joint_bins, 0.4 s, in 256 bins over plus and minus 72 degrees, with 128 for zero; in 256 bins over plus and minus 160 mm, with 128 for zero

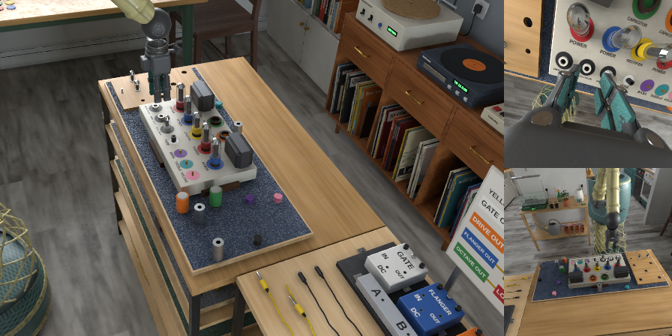R joints 154 4 -23 114 10 -41 -8, 626 -443 170, 1 -1 -100, -37 -93 1, 36. Torso joints 597. Base. Camera -237 -1509 1096, 59 46 -67, 67 -74 8

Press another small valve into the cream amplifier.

123 118 139 128 136 130 137 81 129 128 128 128
